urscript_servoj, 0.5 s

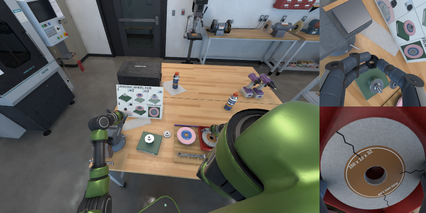R joints 69 11 78 40 -82 99, 314 -628 943, 0 0 -100, -99 -16 0, 126, tips 0 -85 139, 12 85 139, -12 85 140. L joints -20 19 97 35 -67 123, 642 -53 1165, 38 -19 -91, 27 -91 30, 10, tips 0 15 144, 12 -12 146, -12 -13 147. Torso joints 830. Base. Camera 104 -42 1835, 59 -33 -74, -49 -87 0
servoj([1.2006, 0.1850, 1.3695, 0.6897, -1.4241, 1.7224]) # right
rq_move(0) # right
set_thumb([0.000, -0.085, 0.139]) # right
set_index([0.012, 0.085, 0.139]) # right
set_middle([-0.012, 0.085, 0.140]) # right
servoj([-0.3480, 0.3391, 1.6860, 0.6151, -1.1634, 2.1512]) # left
rq_move(235) # left
set_thumb([0.000, 0.015, 0.144]) # left
set_index([0.012, -0.012, 0.146]) # left
set_middle([-0.012, -0.013, 0.147]) # left
set_torso([0.830])
set_base([0.000, 0.000, 0.0000])

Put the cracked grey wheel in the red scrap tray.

servoj([1.1996, 0.1827, 1.3589, 0.6903, -1.4116, 1.7135]) # right
set_thumb([0.000, -0.060, 0.148]) # right
set_index([0.012, 0.059, 0.149]) # right
set_middle([-0.012, 0.060, 0.149]) # right
rq_move(255) # left
set_thumb([0.000, 0.007, 0.142]) # left
set_index([0.012, -0.005, 0.143]) # left
set_middle([-0.012, -0.004, 0.143]) # left
set_base([0.000, 0.000, 0.0001])
